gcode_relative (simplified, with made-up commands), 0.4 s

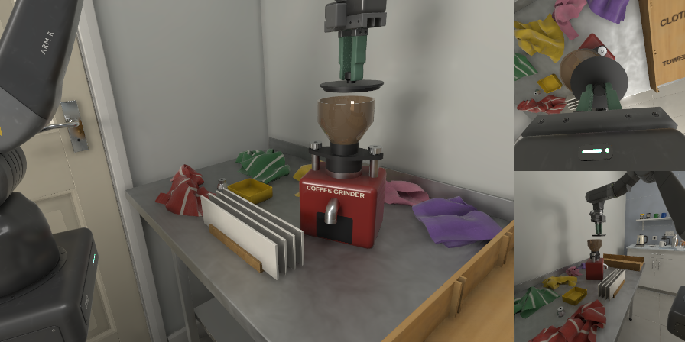R 682 -57 348, 0 0 -100, -1 -100 0, 23. Base. Camera 306 -564 396, 31 88 -35, 93 -36 -7

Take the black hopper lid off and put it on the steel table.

G91 G1 X-30.9 Y-84.4 Z-14.3 A0.0 B0.0 C0.0 S17.7
